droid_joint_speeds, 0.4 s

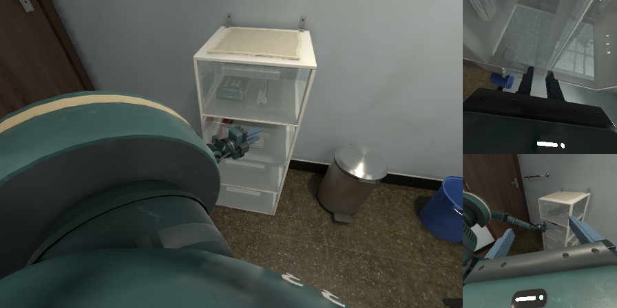R joints 47 32 -19 113 -66 67 -39, 412 -48 559, -2 100 -7, 99 3 13, 110. L joints -12 59 -15 81 -110 -26 81, 497 523 184, 99 7 -8, 8 0 100, 26. Torso joints 196. Camera 75 68 680, 40 59 -70, 83 -56 0

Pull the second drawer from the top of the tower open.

[0.00, 0.00, 0.00, 0.00, 0.00, 0.00, 0.00, 0.00, -0.70, -0.25, 0.51, 0.62, 0.30, 0.00, -0.67, 1.00, 0.002]
